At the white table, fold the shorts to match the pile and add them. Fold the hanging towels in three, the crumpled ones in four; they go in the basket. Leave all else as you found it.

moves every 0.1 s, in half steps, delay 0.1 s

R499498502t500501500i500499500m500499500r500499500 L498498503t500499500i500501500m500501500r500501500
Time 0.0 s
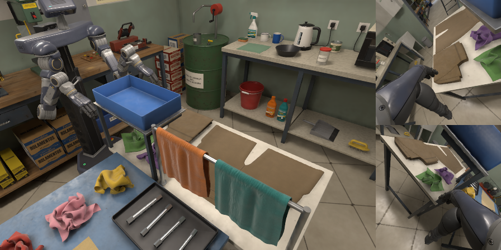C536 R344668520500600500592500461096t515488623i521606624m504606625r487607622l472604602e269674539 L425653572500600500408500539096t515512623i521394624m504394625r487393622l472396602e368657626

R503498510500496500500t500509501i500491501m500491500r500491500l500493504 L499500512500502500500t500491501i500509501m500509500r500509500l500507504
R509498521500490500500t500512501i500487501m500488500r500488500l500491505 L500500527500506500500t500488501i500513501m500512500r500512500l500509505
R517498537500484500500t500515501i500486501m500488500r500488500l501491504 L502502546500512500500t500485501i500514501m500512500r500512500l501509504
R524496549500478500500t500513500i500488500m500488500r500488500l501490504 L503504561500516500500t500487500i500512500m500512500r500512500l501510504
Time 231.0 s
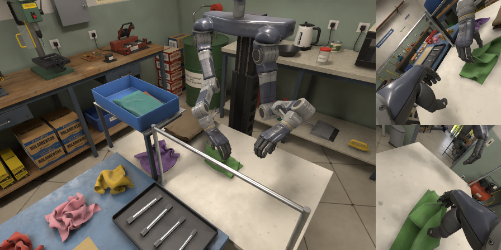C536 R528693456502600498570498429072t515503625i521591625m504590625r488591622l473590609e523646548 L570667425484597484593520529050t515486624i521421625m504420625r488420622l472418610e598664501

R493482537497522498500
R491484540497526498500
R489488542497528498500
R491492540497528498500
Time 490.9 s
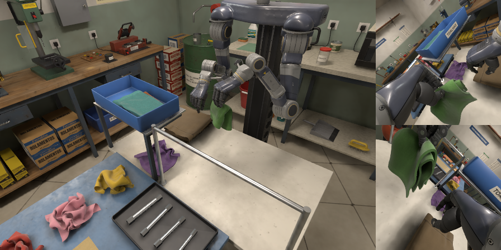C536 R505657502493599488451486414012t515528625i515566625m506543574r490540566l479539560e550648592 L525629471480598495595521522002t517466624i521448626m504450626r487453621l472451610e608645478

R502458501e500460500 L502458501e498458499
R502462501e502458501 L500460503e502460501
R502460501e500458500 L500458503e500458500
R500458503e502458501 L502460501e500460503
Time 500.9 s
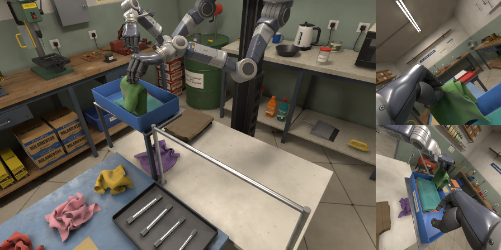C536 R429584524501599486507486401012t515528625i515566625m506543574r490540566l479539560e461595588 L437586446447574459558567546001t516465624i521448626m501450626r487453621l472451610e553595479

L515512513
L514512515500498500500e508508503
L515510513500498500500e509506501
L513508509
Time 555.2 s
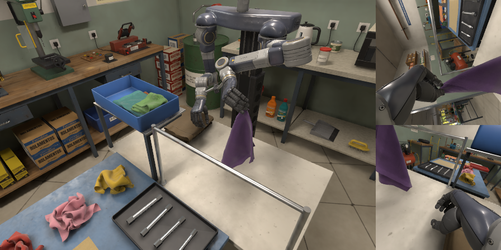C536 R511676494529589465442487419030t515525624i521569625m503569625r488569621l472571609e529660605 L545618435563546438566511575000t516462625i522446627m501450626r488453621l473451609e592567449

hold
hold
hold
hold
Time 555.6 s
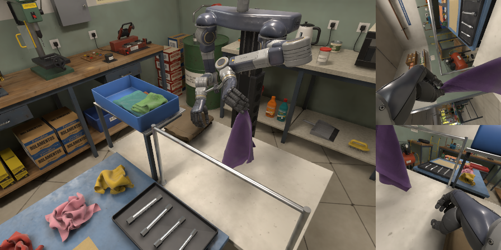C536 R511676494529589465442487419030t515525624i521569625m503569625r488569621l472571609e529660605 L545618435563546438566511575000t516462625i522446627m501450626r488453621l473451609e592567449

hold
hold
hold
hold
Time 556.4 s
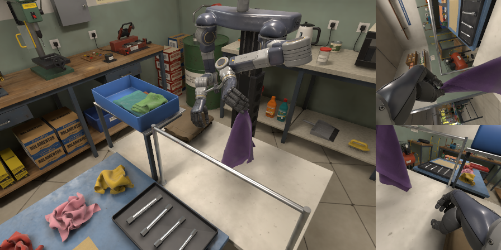C536 R511676494529589465442487419030t515525624i521569625m503569625r488569621l472571609e529660605 L545618435563546438566511575000t516462625i522446627m501450626r488453621l473451609e592567449

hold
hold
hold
L508498489502502504500e526508499
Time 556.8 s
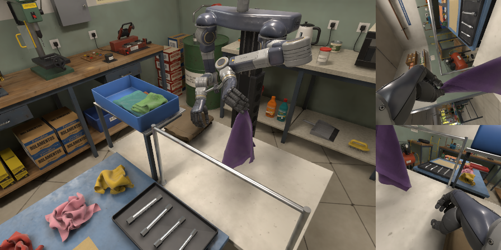C536 R511676494529589465442487419030t515525624i521569625m503569625r488569621l472571609e529660605 L545618435563546438566511575000t516462625i522446627m501450626r488453621l473451609e592567449

L516500475504504508500e557522497
L525502462509506511500e579528503
L531502453511506515500
L532504452512508518500
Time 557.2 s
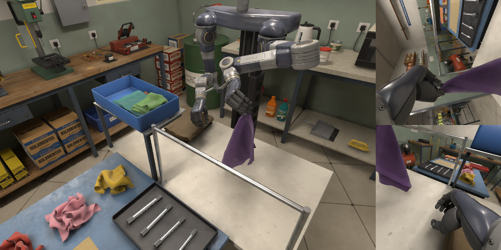C536 R511676494529589465442487419030t515525624i521569625m503569625r488569621l472571609e530660605 L548618429559552438567511574000t516462625i522446627m501450626r488453621l473451609e603571449

L533506455512510521500
L531510463515510521500
L529512470515510521500
L525514479515510521500e577516541
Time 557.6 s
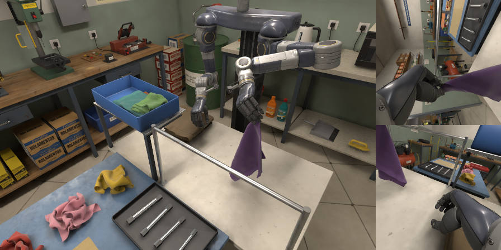C536 R511676494529589465442487419030t515525624i521569625m503569625r488569621l472571609e530660605 L555621419547566441569514571000t516462625i522446627m501450626r488453621l473451609e625573455

L525516486516512522500e575518547
L526522494518514520500e571522552
L529526501518514520500e566526555
L528528506518514523500e561528559
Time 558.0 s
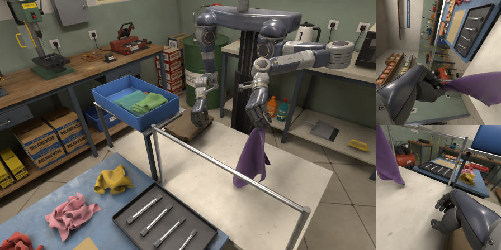C536 R511676494529589465442487419030t515525624i521569625m503569625r488569621l472571609e529660605 L560625415531579447573516567000t516462625i522446627m501450626r488453621l473451609e641577465

L526526512518512523500
L523522519519510521500
L517516525522510521500
L510512537523510519500
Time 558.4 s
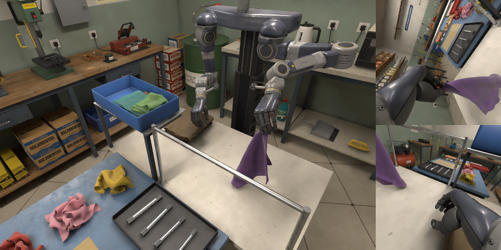C536 R511676494529589465442487419030t515525624i521569625m503569625r488569621l472571609e530659605 L565632417513589457576519562000t516462625i522446627m501449626r488453621l473451609e653582477

L504510550524508518500
L494508553524506518500e514488528
L485504548524504518500
L475502541522502514500
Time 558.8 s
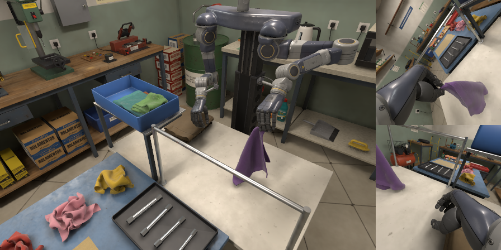C536 R511676494529589465442487419030t515525624i521569625m503569625r488569621l472571609e529659605 L565635427498596474577519561000t516462625i522446627m501449626r488453621l473451609e659581486

L465502534520500510500
L455502532519498508500
L452500529517496510500e480510466
Re498502499 L450498528515496511500e477508466
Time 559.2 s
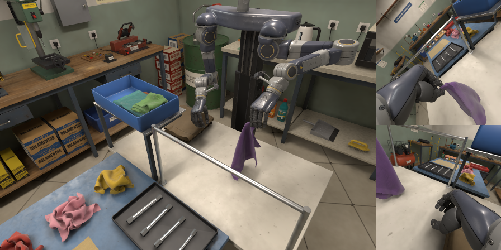C536 R511676494529589465442487419030t515525624i521569625m503569625r488569621l472571609e529660605 L558636435489599489575515564000t516462625i522446627m501450626r488453621l473451609e657582483

L451500526513496509500e474516464
L450498521510494510500e473534466
L449496512510490510500
L449498505509490509500
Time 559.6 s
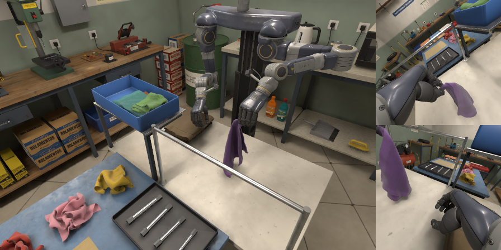C536 R511676494529589465442487419030t515525624i521569625m503569625r488569621l472571609e529660605 L546636440482598499572514568000t516462625i522446627m501450626r488453621l473451609e652586475

L453496500507490507500
L462496497505490506500
L471496499504492505500
L486498499
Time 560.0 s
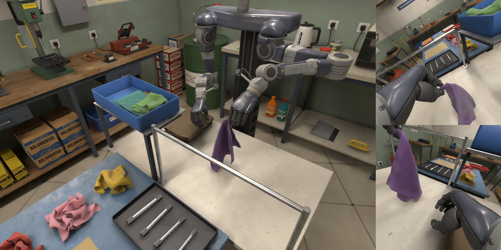C536 R511676494529589465442487419030t515525624i521569625m503569625r488569621l472571609e529660605 L536635440476597503565514574000t516462625i522446627m501450626r488453621l473451609e644590467

L496498502
hold
hold
hold
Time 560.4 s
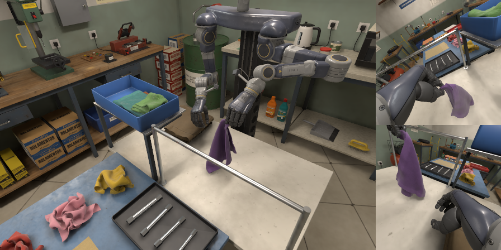C536 R511676494529589465442487419030t515525624i521569625m503569625r488569621l472571609e530660605 L534635440475597503564514576000t516462625i522446627m501450626r488453621l473451609e643591466

hold
hold
hold
hold
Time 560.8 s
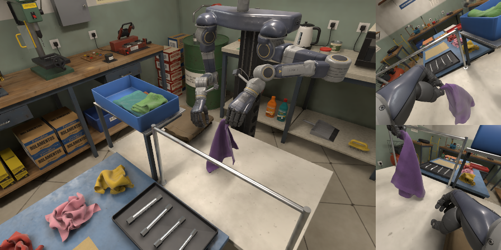C536 R511676494529589465442487419030t515525624i521569625m503569625r488569621l472571609e530660605 L534635440475597503564514576000t516462625i522446627m501450626r488453621l473451609e643591466

hold
hold
hold
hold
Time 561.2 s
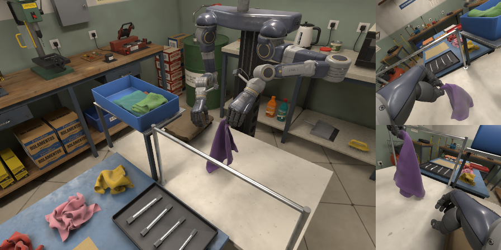C536 R511676494529589465442487419030t515525624i521569625m503569625r488569621l472571609e530660605 L534635440475597503564514576000t516462625i522446627m501450626r488453621l473451609e643591466

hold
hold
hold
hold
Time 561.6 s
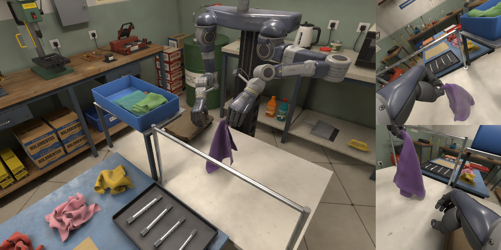C536 R511676494529589465442487419030t515525624i521569625m503569625r488569621l472571609e530660605 L534635440475597503564514576000t516462625i522446627m501450626r488453621l473451609e643591466

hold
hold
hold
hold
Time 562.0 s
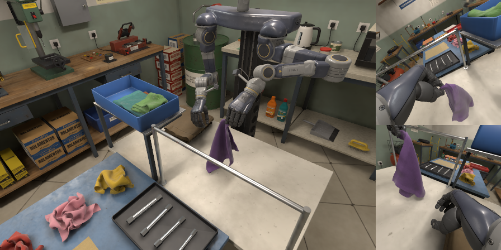C536 R511676494529589465442487419030t515525624i521569625m503569625r488569621l472571609e530660605 L534635440475597503564514576000t516462625i522446627m501450626r488453621l473451609e643591466

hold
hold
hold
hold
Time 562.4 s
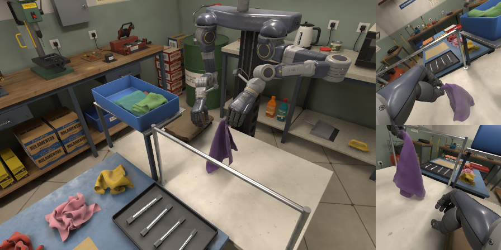C536 R511676494529589465442487419030t515525624i521569625m503569625r488569621l472571609e530660605 L534635440475597503564514576000t516462625i522446627m501450626r488453621l473451609e643591466

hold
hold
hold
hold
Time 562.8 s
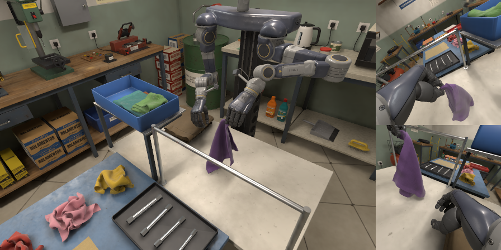C536 R511676494529589465442487419030t515525624i521569625m503569625r488569621l472571609e530660605 L534635440475597503564514576000t516462625i522446627m501450626r488453621l473451609e643591466

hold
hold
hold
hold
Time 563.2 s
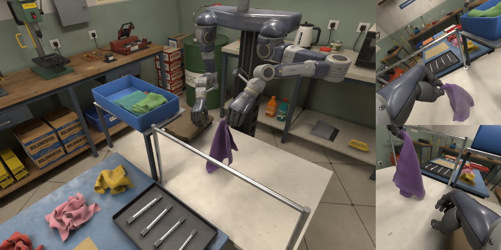C536 R511676494529589465442487419030t515525624i521569625m503569625r488569621l472571609e530660605 L534635440475597503564514576000t516462625i522446627m501450626r488453621l473451609e643591466

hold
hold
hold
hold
L499494502501494498500
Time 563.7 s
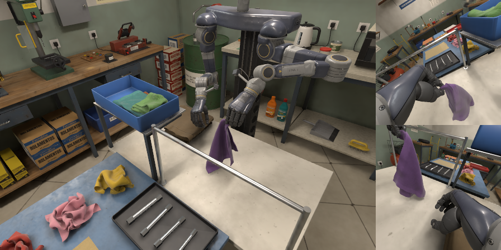C536 R511676494529589465442487419030t515525624i521569625m503569625r488569621l472571609e530660605 L534635440475597503564514576000t516462625i522446627m501450626r488453621l473451609e643591466

L498490499501488498500
L498486496500480497500
L497484493499474494500
L496482492500472493500e464478471
